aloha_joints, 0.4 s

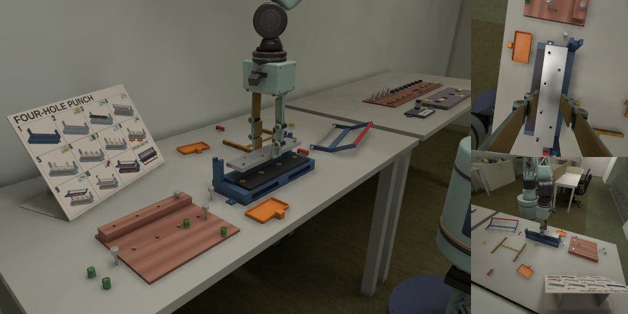R joints 52 32 116 0 33 -53, 445 -526 104, 0 0 -100, 3 -100 0, 55. Torso joints 37. Base. Camera 1211 102 486, -66 -65 -39, -70 71 0
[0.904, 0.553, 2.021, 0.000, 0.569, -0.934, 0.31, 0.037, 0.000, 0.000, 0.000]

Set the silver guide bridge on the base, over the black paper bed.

[0.903, 0.560, 2.021, 0.001, 0.563, -0.902, 0.27, 0.037, 0.000, 0.000, 0.000]
